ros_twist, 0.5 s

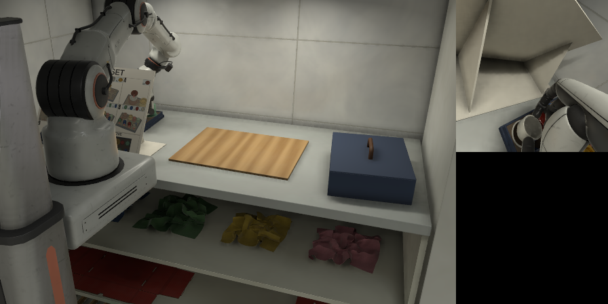R 652 286 50, -2 2 -100, -65 76 3, 25, tips 24 34 154, 24 97 156, 9 63 92, -15 60 82, -31 59 74. Base. Camera -620 -633 580, 84 36 -40, 39 -92 0

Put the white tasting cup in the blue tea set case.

twist: {linear: {x: 0.002, y: 0.008, z: -0.024}, angular: {x: 0.00, y: 0.00, z: 0.00}}
gripper: {position: 0.010}
thumb: {thumb_x: 0.000, thumb_y: 0.000, thumb_z: 0.000}
index: {index_x: 0.000, index_y: 0.000, index_z: 0.000}
middle: {middle_x: 0.000, middle_y: 0.000, middle_z: 0.000}
ring: {ring_x: 0.000, ring_y: 0.000, ring_z: 0.000}
little: {little_x: 0.000, little_y: 0.000, little_z: 0.000}
cmd_vel: {linear: {x: 0.000, y: 0.000}, angular: {z: 0.000}}
